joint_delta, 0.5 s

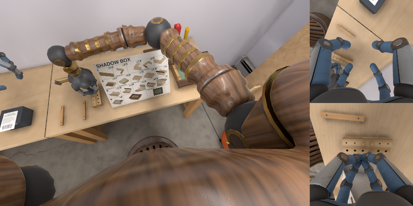R joints -7 83 -96 82 83 -83 129, 566 267 101, 1 0 -100, 77 -63 1, 2, tips 0 -11 178, 11 0 179, 0 11 179, -11 0 179. L joints 81 99 -86 102 99 -92 -78, 596 561 304, 0 0 -100, 16 99 0, 85, tips 0 53 179, 53 0 179, 1 -52 178, -52 0 178. Torso joints 321. Base. Camera 96 -11 742, 40 -11 -91, -26 -97 0

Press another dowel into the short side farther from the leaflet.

R555542522674531463449498t500508495i489500494m500487492r512500493 L499499498500498501501500t500500500i500500500m501500500r500500500 T502 B500500500
